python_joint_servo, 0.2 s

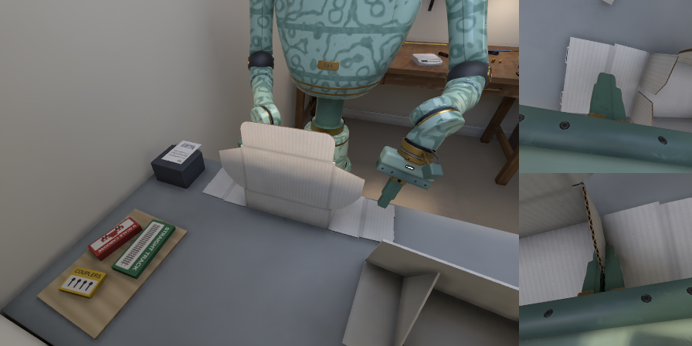R joints 1 3 -26 84 6 -64 49, 419 -124 23, 53 2 -85, 0 -100 -2, 2. L joints 8 23 -20 97 58 -92 50, 419 215 96, 26 -22 -94, 1 -97 23, 0. Torso joints 534. Base. Camera 932 133 559, -70 -32 -64, -39 92 -4
right.servo_j([0.023, 0.061, -0.452, 1.472, 0.097, -1.113, 0.848])
right.gripper.move(0.002)
left.servo_j([0.144, 0.396, -0.343, 1.694, 1.008, -1.606, 0.873])
left.gripper.move(0.000)
torso.move(0.534)
base.move(0.000, 0.000, 0.000)

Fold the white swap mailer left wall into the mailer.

right.servo_j([0.020, 0.090, -0.448, 1.467, 0.158, -1.053, 0.825])
right.gripper.move(0.000)
left.servo_j([0.130, 0.470, -0.271, 1.595, 1.137, -1.490, 0.695])
